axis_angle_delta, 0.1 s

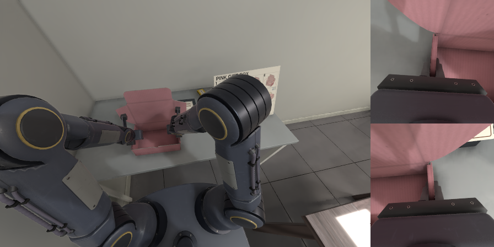R 458 -47 31, 50 -3 -87, -5 -100 1, 9. L 460 188 28, 51 -2 -86, -4 -100 0, 9. Base. Camera 43 -14 623, 61 -11 -79, -18 -98 0

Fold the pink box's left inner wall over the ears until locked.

right position: 4.2 2.3 0.0; rotation: 0.91 -0.07 0.40 0.5; gripper: 0.5
left position: 4.2 2.3 -0.1; rotation: 0.57 0.50 0.65 0.4; gripper: 0.7
base: 0.0 0.0 0.0
